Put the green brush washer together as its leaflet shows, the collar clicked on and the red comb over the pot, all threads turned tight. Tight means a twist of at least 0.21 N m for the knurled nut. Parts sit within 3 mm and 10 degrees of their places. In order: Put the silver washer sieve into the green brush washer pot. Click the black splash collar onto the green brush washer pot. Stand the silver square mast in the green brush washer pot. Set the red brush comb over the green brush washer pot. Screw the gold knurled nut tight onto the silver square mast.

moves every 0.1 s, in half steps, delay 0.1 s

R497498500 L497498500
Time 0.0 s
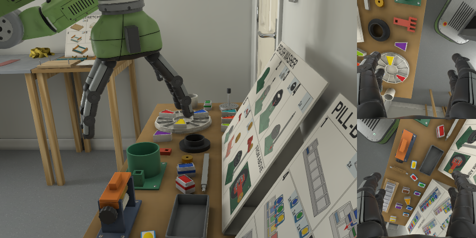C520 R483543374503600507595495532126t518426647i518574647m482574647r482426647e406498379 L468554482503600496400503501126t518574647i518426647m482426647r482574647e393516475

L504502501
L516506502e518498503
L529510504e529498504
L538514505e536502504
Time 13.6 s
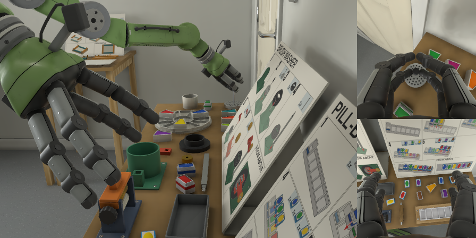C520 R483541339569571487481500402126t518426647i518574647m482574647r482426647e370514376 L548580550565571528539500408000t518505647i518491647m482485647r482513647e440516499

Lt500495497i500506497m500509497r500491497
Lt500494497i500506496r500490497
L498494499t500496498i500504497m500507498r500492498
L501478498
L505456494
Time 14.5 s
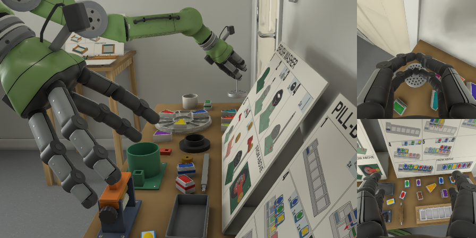C520 R483541339569571486481500402126t518426647i518574647m482574647r482426647e370514376 L550564541565570528539500408000t518504647i518492646m482486647r482512647e437516494

L480450402
L474456400
L469466396t500498498i500504498
L466472397
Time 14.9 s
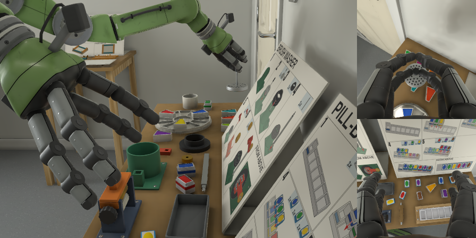C520 R483541339569571486481500402126t518426647i518574647m482574647r482426647e370514376 L545555520565570528539500408000t518504646i518492646m482486647r482512647e429519484

L464476397499502502500
L462478396499504502500
L460482395499508504500
Re501498498 L459484396498512506500e467512474
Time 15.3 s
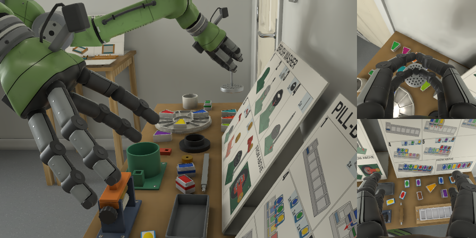C520 R483541339569571486481500402126t518426647i518574647m482574647r482426647e370514376 L537551499565571526537500407000t518505646i518492646m482486647r482512647e420521477

L458486398500516507500
L455488398499520509500
L454490397499522509500
L454490397499524509500m500507497
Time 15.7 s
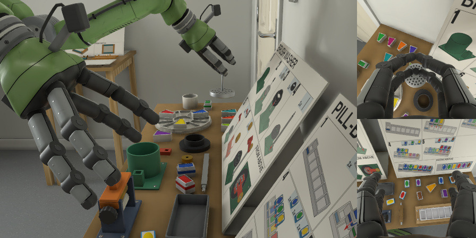C520 R483541339569571486481500402126t518426647i518574647m482574647r482426647e370513376 L528549477564575518524502403000t518505646i518492646m482486647r482512647e413522473

L452492399499528509500
L454492400497530508500
L451494400497532508500
L451494400497534508500
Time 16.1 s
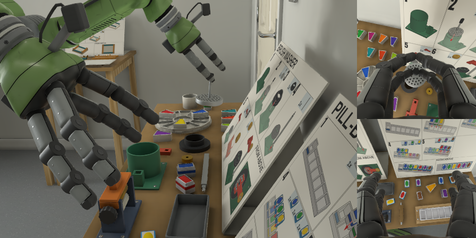C520 R483541339569571487481500402126t518426647i518574647m482574647r482426647e370513376 L518547456563578504504502400000t518505646i518492646m482486647r482512647e407522470

L450496402496536505500
L448498401496536505500
L448498401496536502500
L447498402496536499500
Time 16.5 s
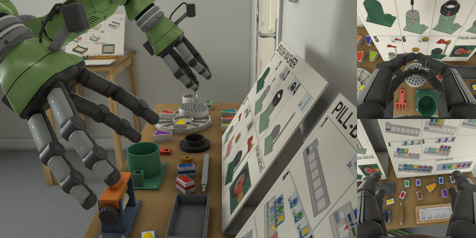C520 R483541339569571487481500402126t518426647i518574647m482574647r482426647e370513376 L508547435560579488479500402000t518505646i518492646m482486647r482512647e402522470

L444500403496536499500
L444500403496534499500
L444502403495534496500i500503498
L443502405495532496500
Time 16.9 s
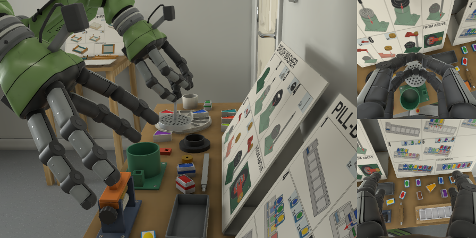C520 R483541338569571487481500402126t518426647i518574647m482574647r482426647e370513376 L496547415556578472457499410000t518505646i518492646m482486647r482512647e398522470

L441502408495530494500t500498499i500503499
L438502408495528494500
L435504409495526494500
L434504410495524494500
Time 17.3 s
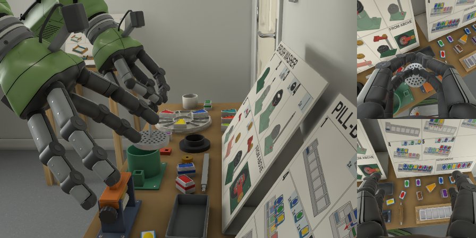C520 R483541338569571487481500402126t518426647i518574647m482574647r482426647e370513376 L484547395553575459440499420000t518505646i518492646m482486647r482512647e396523470

L430506412495522494500
L428506418496518495500
L432504433496512495500
L439504451497508498500
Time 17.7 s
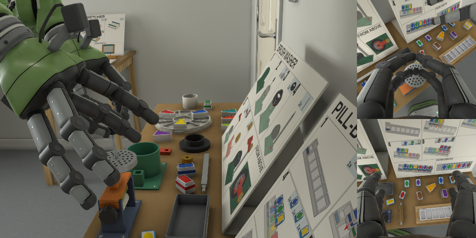C520 R483541338569571487481500402126t518426647i518574647m482574647r482426647e370513376 L469548378551571451431500428000t518505646i518492646m482486647r482512647e394524469

L454502472498506499500
L469502488
L485500497
L494500501
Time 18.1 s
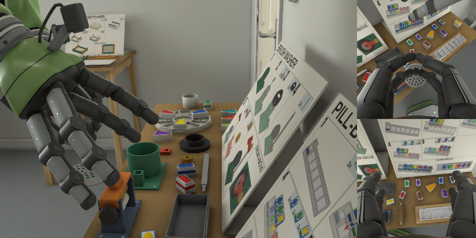C520 R483541338569571487481500402126t518426647i518574647m482574647r482426647e370513376 L462549374550571450429500430000t518505646i518492646m482486647r482512647e393524470

hold
hold
hold
hold
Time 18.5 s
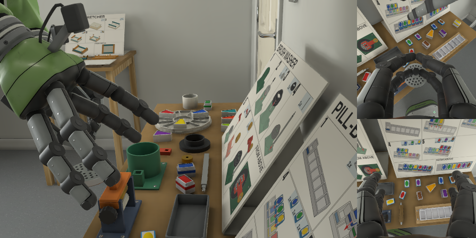C520 R483541338569571487481500402126t518426647i518574647m482574647r482426647e370513376 L462549374550571450429500430000t518505646i518492646m482486647r482512647e393524470

hold
L499498504
hold
L499498502
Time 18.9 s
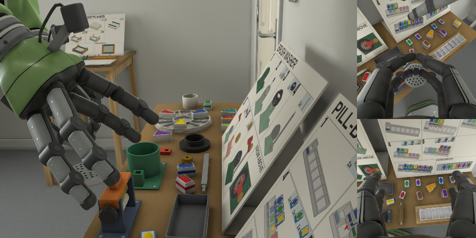C520 R483541338569571487481500402126t518426647i518574647m482574647r482426647e370513376 L463549375550571450429500430000t518505646i518492646m482486647r482512647e393524470

hold
Lt500497500i500504499
B500500501
Lt500497499 B499501509
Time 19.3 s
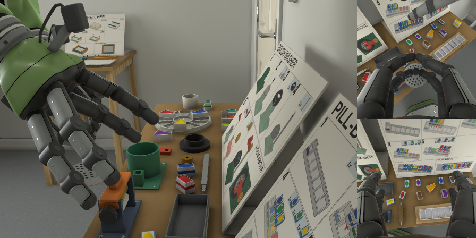C520 R483541338569571487481500402126t518426647i518574647m482574647r482426647e370513376 L463549375550571450429500430000t518504646i518492646m482486647r482512647e393524470

B496504524
B493507542
B491509556
B490510565
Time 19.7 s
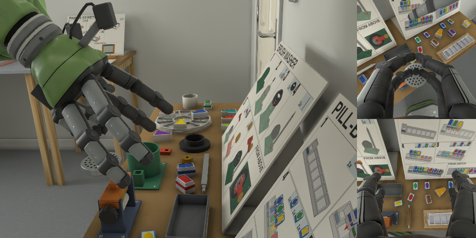C520 R492541356571571494492500400126t518426647i518574647m482574647r482426647e375513382 L468549390555571456437500423000t518504646i518491646m482486647r482512647e388524478

B489510569
B489510568
B491509562
B493508551
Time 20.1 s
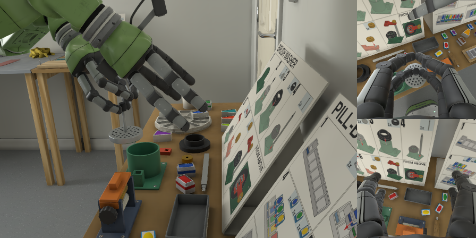C520 R503541392570571508511500401126t518426647i518574647m482574647r482426647e384513394 L473549420562571467453500412000t518504646i518491646m482486647r482512647e378524490

Lt500498499 B495505537
B497503519
hold
hold
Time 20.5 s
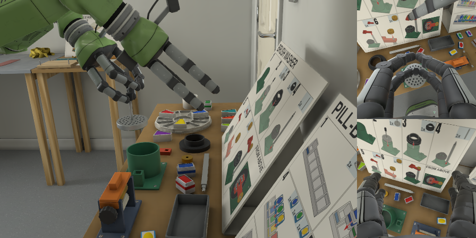C520 R506541405570571512518500402126t518426647i518574647m482574647r482426647e387513398 L474549431564571471459500409000t518505646i518492646m482486647r482512647e374524494

hold
hold
hold
hold
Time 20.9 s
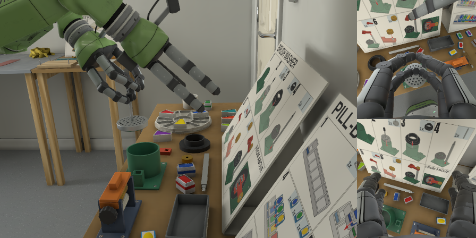C520 R506541404570571513518500402126t518426647i518574647m482574647r482426647e387513398 L474549430564571471459500409000t518505646i518492646m482486647r482512647e374524494

hold
hold
hold
L508494499
L520490497
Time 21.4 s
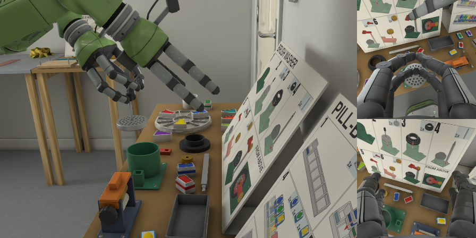C520 R506541404570571513518500402126t518426647i518574647m482574647r482426647e387513398 L474549430564571471459500409000t518505646i518492646m482486647r482512647e375524494

L536504494
L550526492
L559540493500502500500i500503498
L559544493
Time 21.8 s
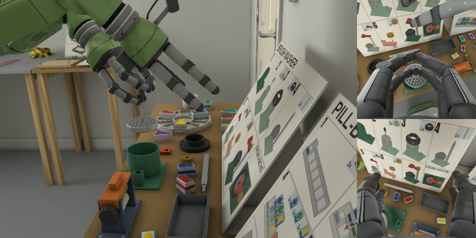C520 R506541404570571513518500402126t518426647i518574647m482574647r482426647e387513398 L483552429564571471459500409000t518505646i518492646m482486647r482512647e382525489

L546536494
L531524495
L516510499
hold
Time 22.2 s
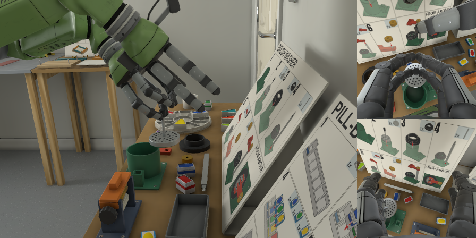C520 R506541404570571513518500402126t518426647i518574647m482574647r482426647e387513398 L492559427564571470458500409000t518504646i518491646m482486647r482512647e387525487

hold
Li500504499
hold
hold
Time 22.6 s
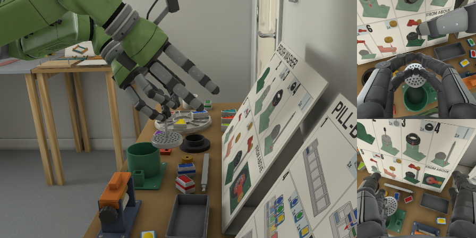C520 R506541404570571513518500402126t518426647i518574647m482574647r482426647e387513398 L492559427564571470458500409000t518504646i518491646m482486647r482512647e387525487

hold
hold
L477500508498500499500
L455502517
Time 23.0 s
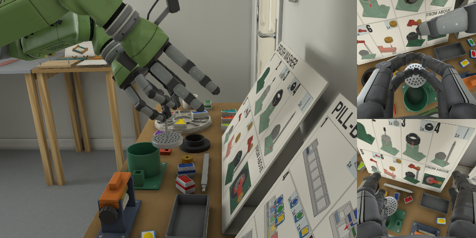C520 R506541404570571513518500402126t518426647i518574647m482574647r482426647e387513398 L491559428564571470458500409000t518504646i518491646m482486647r482512647e386525487

L438506527497500500500
L437510529
L449522522497500500500
L469532512
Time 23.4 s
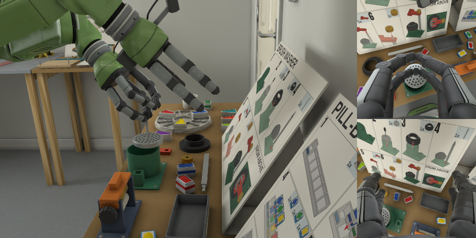C520 R506541404570571513518500402126t518426647i518574647m482574647r482426647e387513398 L479562433564570469458498409000t518504646i518491646m482486647r482512647e375527494

L486536505
L497536500
L500536500
L497534500
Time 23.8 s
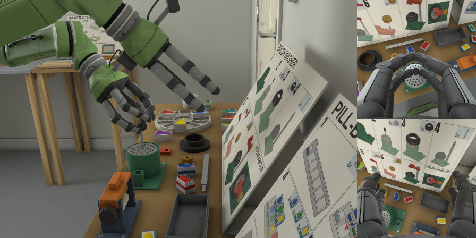C520 R506541404570571513518500402126t518426647i518574647m482574647r482426647e387513398 L478569434564570469458498409000t518504646i518491646m482486647r482512647e373528495

L496534502
L497532500
L497530500
L497528500
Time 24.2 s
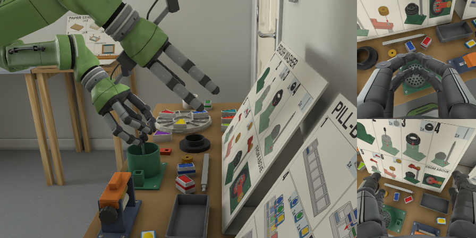C520 R506541404570571513518500402126t518426647i518574647m482574647r482426647e387513398 L478577434564570469458498409000t518504646i518491646m482486647r482512647e373530496

L499516502
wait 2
Lm500506498
Lt500504500i500498500m500501499r500498499
Lt500515501i500488501m500493500r500508500
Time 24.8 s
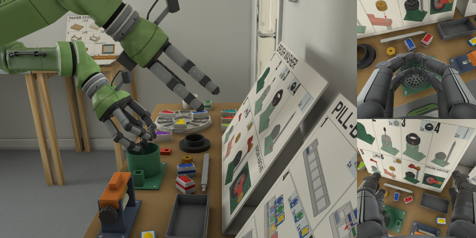C520 R506541404570571513518500402126t518426647i518574647m482574647r482426647e387513398 L478579434564570469458498409000t518505646i518491646m482486647r482512647e373530496

Lt500522501i500481501m500488500r500514500
Lt500518500i500484500m500488500r500514499
L498498499
Lt500502500r500504500
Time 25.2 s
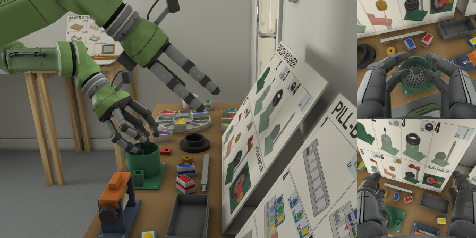C520 R506541404570571513518500402126t518426647i518574647m482574647r482426647e387513398 L478579434564570469458498409036t518527647i518475647m482475647r482525647e373530496

Li500499500r500501500
L497496500t500499500
L492484504
L485470507
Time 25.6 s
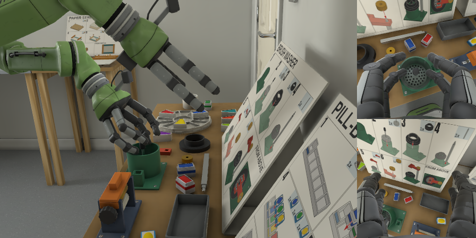C520 R506541404570571513518500402126t518426647i518574647m482574647r482426647e387513398 L478578434564570469458498409038t518527647i518473647m482473647r482527646e373530496

L482460514
L487458525
L508464547
L528476570
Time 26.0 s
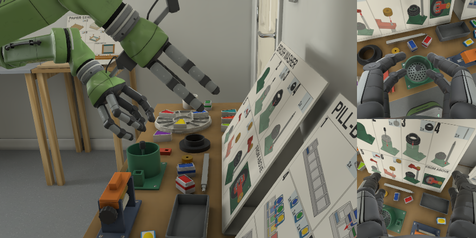C520 R506541404570571513518500402126t518426647i518574647m482574647r482426647e387513398 L476570440564570469458498409038t518527647i518473647m482473647r482527646e369528498

L543490583503498500500
L551500586
L557508585
L559514582
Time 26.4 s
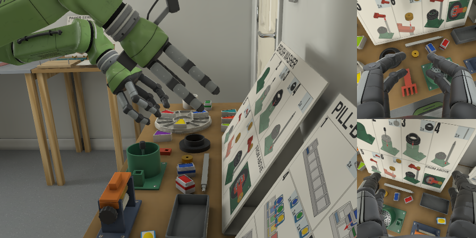C520 R506541404570571513518500402126t518426647i518574647m482574647r482426647e387513398 L487569457564570470458499409038t518527647i518473647m482473647r482527646e372528497

L558522574
L553526563503498500500
L543526543
L528522523
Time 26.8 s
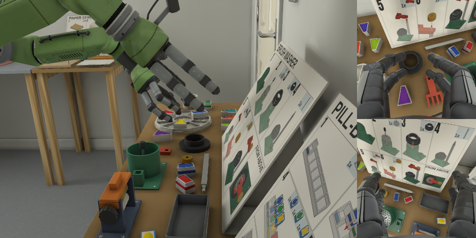C520 R506541404570571513518500402126t518426647i518574647m482574647r482426647e387513398 L499575470564571470459499409038t518527647i518473647m482473647r482527646e381529496

L514512508
hold
hold
hold
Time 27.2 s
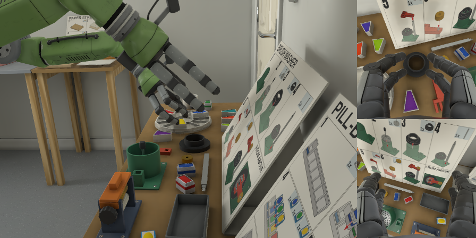C520 R506541404570571513518500402126t518426647i518574647m482574647r482426647e387513398 L501576471564571471459500409038t518527647i518473647m482473647r482527646e383529496

hold
L501504498t500503500i500498500m500497500r500503500
L505510496t500509500i500492500m500492500r500508500
L505514496t500513500i500487500m500487500r500513500
